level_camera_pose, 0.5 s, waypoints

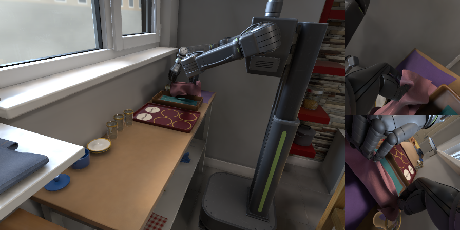R 30 402 1390, -24 97 9, -26 2 -96, 0, tips 16 40 101, 16 48 106, 4 32 102, -11 39 102, -23 40 92. L 167 400 1341, -4 100 2, -35 1 -94, 0, tips 17 -37 101, 18 -48 106, 3 -36 104, -11 -38 103, -23 -39 92. Base. Camera 514, 2 43 90, 100 -5 0
R507600597476597509474502404000t500500500i500500500m500500500r500500500l500500500 L542600585496600502465501406000t500500500i500500500m500500500r500500500l500500500 B500500500

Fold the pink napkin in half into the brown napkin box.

R503604587476597509474502404000t499507497i500486494r500501500l500501500 L537603575497600506465504406000t497493497i499511496m501503498r500499500l500499500
